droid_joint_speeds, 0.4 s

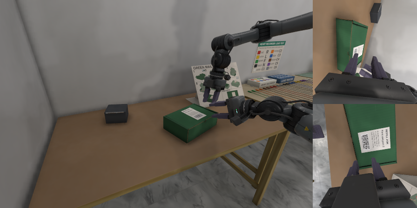R joints 77 19 -94 92 -71 -13 79, 462 -7 146, 6 18 -98, 99 -15 3, 40. L joints -16 30 -53 127 50 -28 -90, 388 113 165, 91 -14 -38, 38 -6 92, 40. Torso joints 507. Base. Camera 181 713 461, 61 -67 -41, -74 -67 -1

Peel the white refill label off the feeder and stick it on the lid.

[0.06, 0.62, 0.04, 0.60, 0.16, 0.00, -0.09, 0.57, 0.01, 0.10, 0.01, 0.08, 0.01, -0.05, 0.04, 0.57, -0.001, 0.000, 0.000, 0.000]
